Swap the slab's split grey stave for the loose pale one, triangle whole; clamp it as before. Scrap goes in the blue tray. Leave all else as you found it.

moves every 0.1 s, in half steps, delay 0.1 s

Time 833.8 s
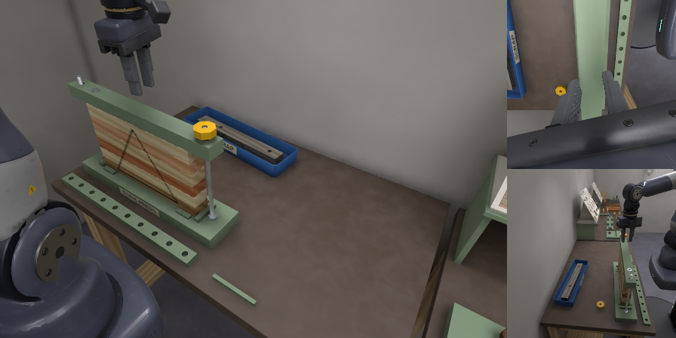C539 R444569394501600500476500403030e431488314

R404498565499416502500
R405498566500416503500
R408500563500418503500
R418504556502424501500
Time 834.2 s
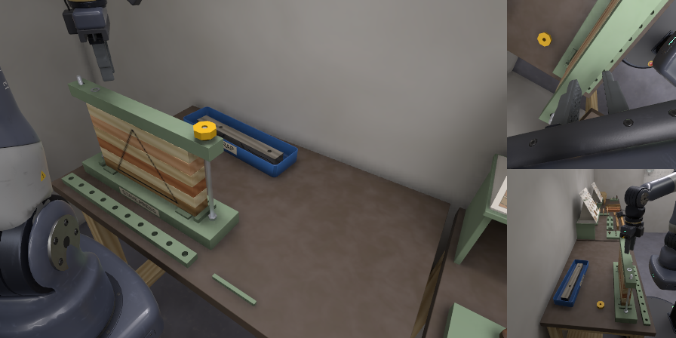C539 R423569409501600500539499408030e429490327

R443522540502434501500
R469540522500448500500
R490548507500470500500
R499546502
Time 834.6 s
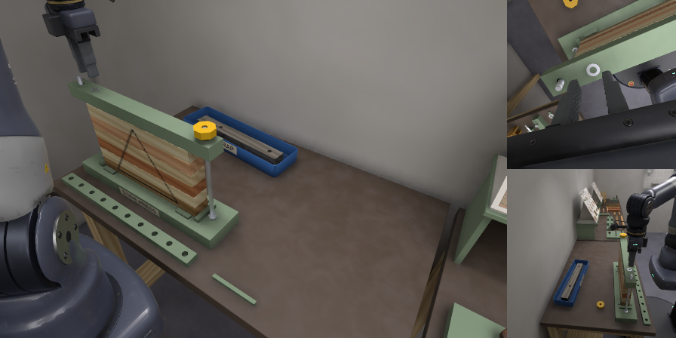C539 R410573418501600500578499437030e425492338

R502528497
hold
R501498498
hold
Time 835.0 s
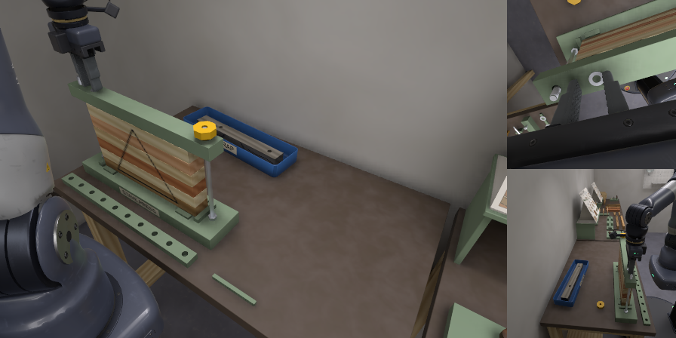C539 R410580418501600500581499441030e424493340

hold
R505500496
R509502494
R509502494
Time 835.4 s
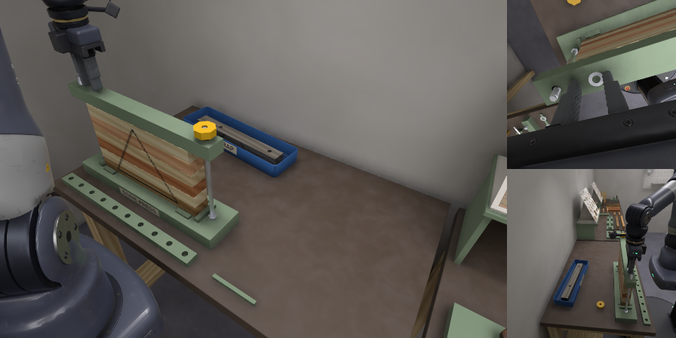C539 R410580418501600500581500441030e425493340

R509502494
R508504496
R504506498
R501506498
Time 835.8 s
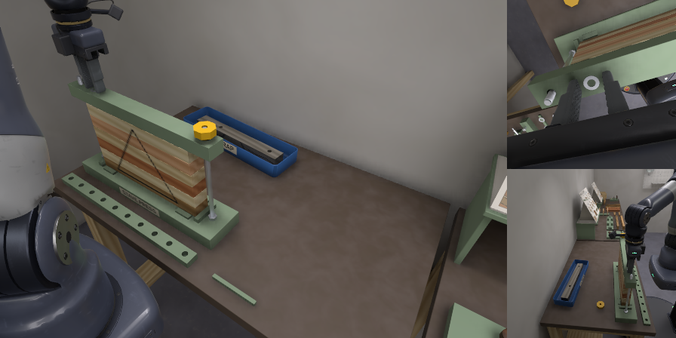C539 R412581417500600500581500441030e425493340

R501506498
R501498498
hold
hold
R501500498
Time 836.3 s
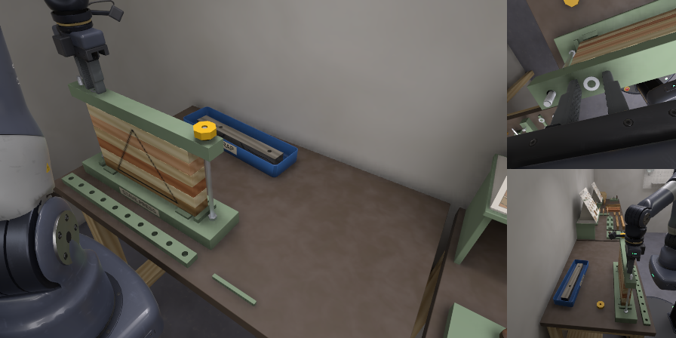C539 R412581417500600500581500441030e425493340

hold
hold
R501500498500500500486
hold
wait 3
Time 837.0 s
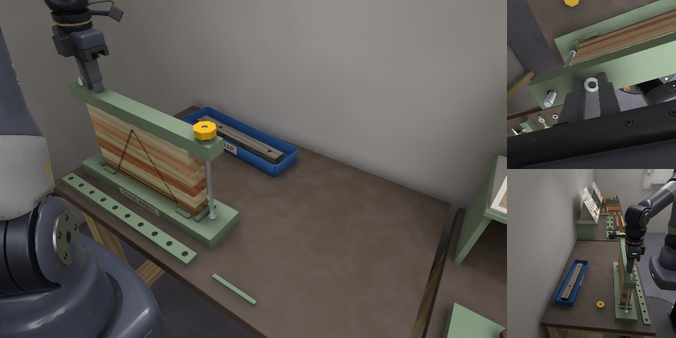C539 R411581418500600500581500441018e425493340

hold
R502498497500500500497
R502492497
R501474498
R500456500
R494448501
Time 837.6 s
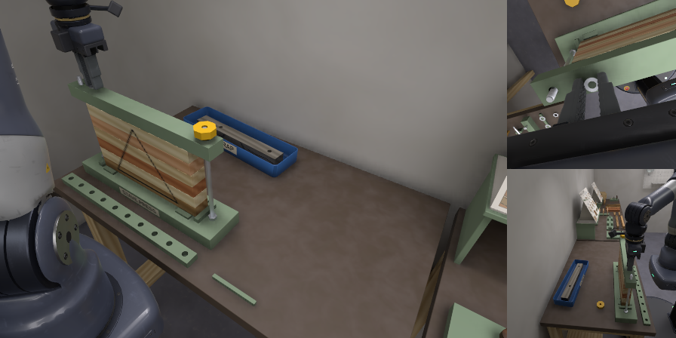C539 R411577418500600500581500441018e425493338

R484452508
R465468524
R453484532
R456496529
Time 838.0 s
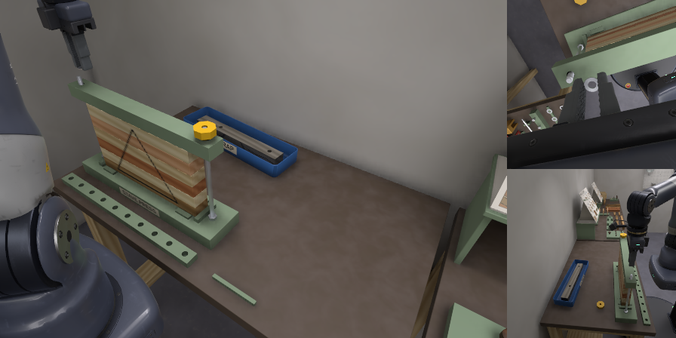C539 R406569421500600500581500441018e424493340

R467498520
R486498509
hold
hold
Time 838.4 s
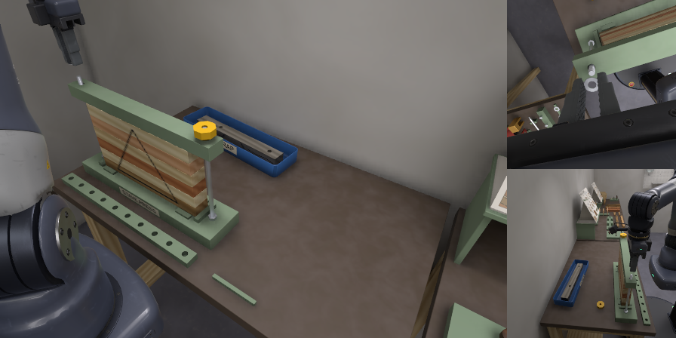C539 R400569425501600500581499441018e421495345

hold
R501502498
R503506500
R503506500
R503506500
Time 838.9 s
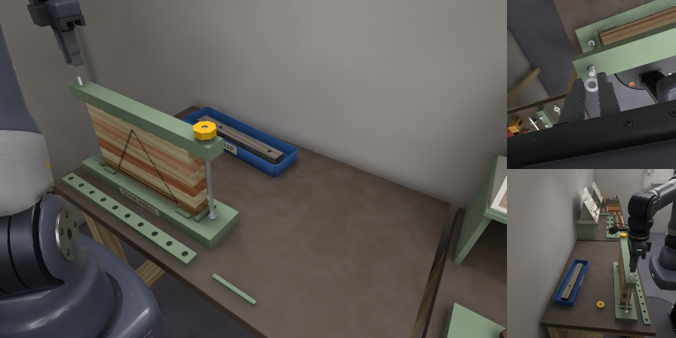C539 R400570425500600500581500441018e421495345

R503506500
R503508500
R503508500
R501508498
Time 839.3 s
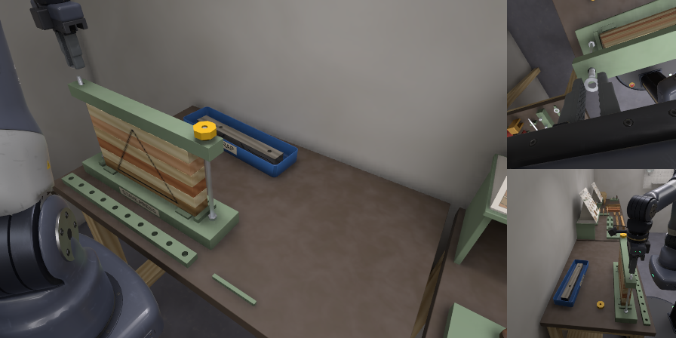C539 R401572426500600500581500441018e421496346

R501508498
R501508498
R501508498
R501510498
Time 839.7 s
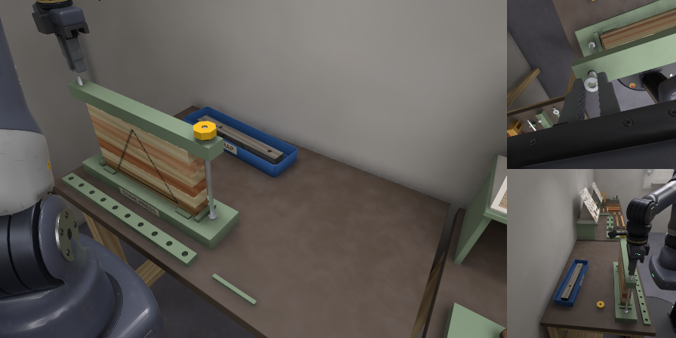C539 R401574426500600500581499441018e421496346

R501510498
R501508498
R501508498
R501508498
